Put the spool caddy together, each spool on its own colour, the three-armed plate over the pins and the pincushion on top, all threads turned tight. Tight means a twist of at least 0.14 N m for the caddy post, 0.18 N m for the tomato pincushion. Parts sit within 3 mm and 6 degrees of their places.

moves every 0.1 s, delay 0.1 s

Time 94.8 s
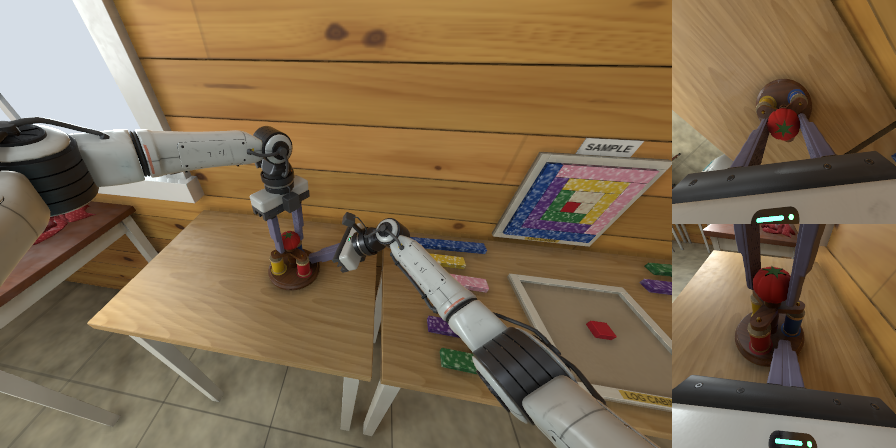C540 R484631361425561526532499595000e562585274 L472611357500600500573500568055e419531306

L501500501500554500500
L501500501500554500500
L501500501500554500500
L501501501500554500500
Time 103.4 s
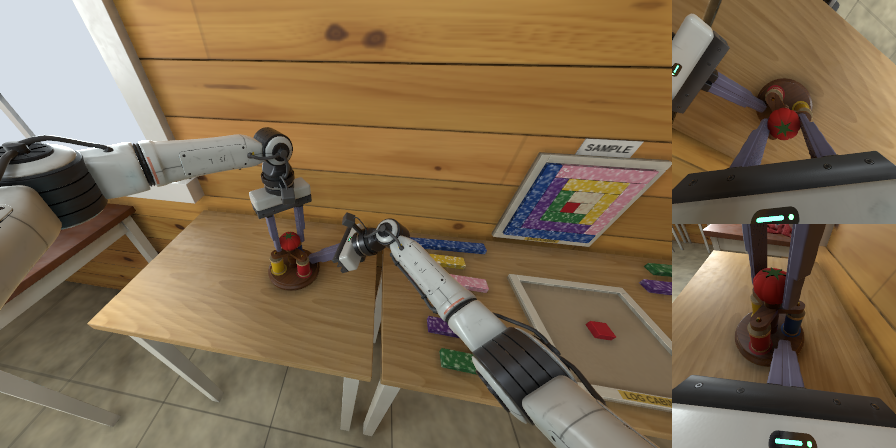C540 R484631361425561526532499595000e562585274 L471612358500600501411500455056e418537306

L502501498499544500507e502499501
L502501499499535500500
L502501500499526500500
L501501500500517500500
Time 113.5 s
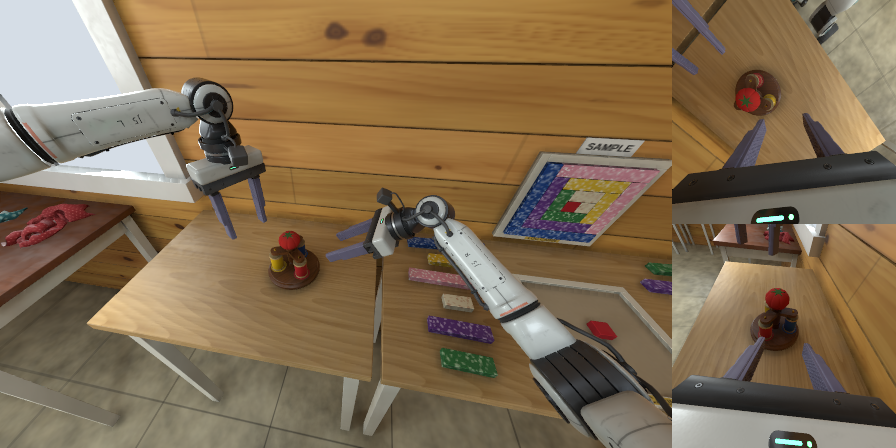C540 R501612355425562525532500595070e581586270 L451590350500600500434500425069e399527295

done
